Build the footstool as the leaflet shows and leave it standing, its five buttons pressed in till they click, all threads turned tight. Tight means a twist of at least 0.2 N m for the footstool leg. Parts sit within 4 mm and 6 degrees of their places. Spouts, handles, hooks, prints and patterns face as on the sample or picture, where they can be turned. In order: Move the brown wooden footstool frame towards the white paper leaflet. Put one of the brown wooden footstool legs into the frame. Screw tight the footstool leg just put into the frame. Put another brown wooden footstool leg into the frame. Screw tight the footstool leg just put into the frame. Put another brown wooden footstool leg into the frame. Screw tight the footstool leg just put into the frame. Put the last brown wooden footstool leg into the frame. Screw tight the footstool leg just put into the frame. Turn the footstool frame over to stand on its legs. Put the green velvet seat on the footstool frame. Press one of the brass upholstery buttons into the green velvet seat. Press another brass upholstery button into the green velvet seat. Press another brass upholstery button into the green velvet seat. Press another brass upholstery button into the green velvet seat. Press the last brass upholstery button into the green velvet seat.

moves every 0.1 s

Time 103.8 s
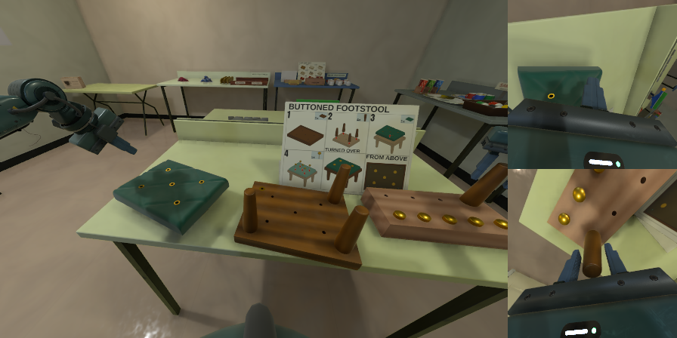C535 R650574337500600500428500570044e624532268 L404569369525584548538446575000e373543272

hold
R500500500501500500460
R501500500501500500460
R501500500500500500460
R500500500500500500467
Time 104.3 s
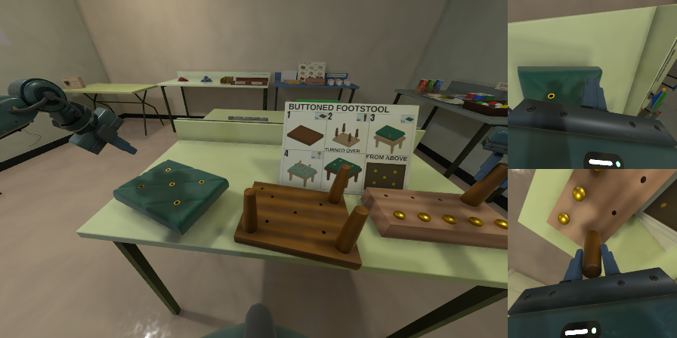C535 R650574337500600500428500570030e624532268 L404569369525584548538446575000e373543272

hold
hold
R500491500500495500500
R499482500500490500500
R493475500500487500500
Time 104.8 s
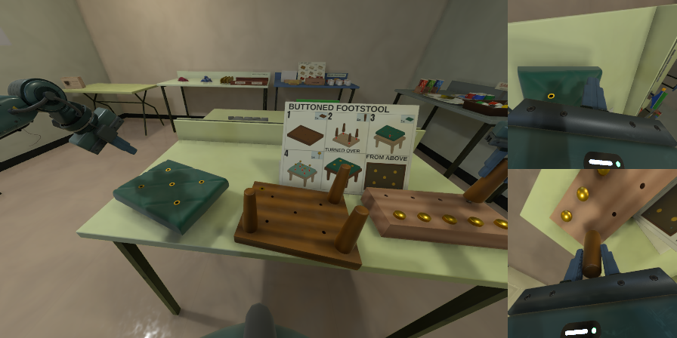C535 R650570337500600500424500565030e624531268 L404569369525584548538446575000e373543272

R485476499499487500500
R466483497499486500500
R448492495500487500500
R437498493500487500500
R434500493500487501500e504500490
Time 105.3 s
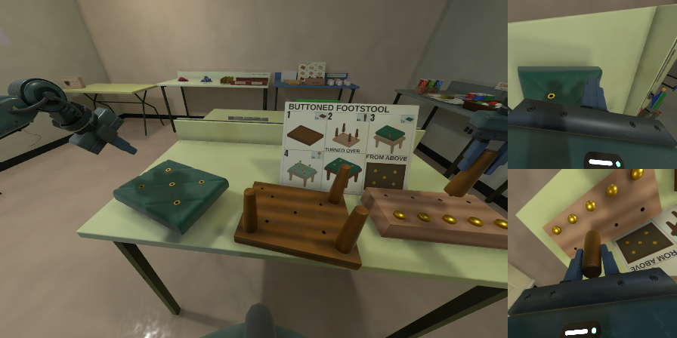C535 R626563335501600500409501542030e626530263 L404569369525584548538446575000e373543272

R432501493500487501500e501497497
R432501493499487501500e498496502
R432501493499487501500e495495509
R431501493500487501500e492493513
R431500493500487501500e489491517
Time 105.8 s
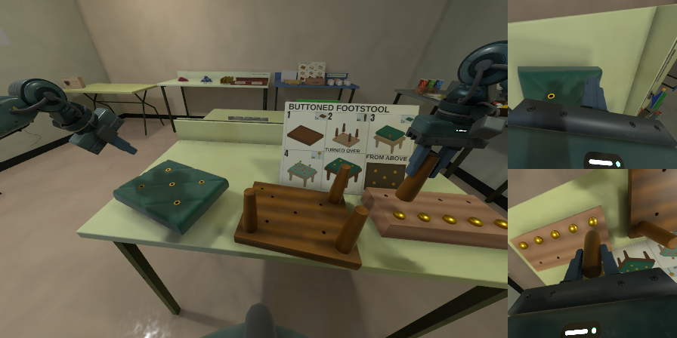C535 R591563331501600500402501519030e624528265 L404569369525584548538446575000e373543272

R431500493500487501500e486489521
R431501494499487501500e482487525
R432501495499487501500e477486528
R433501499500487501500e472486531
R434501506500486501500e466487534
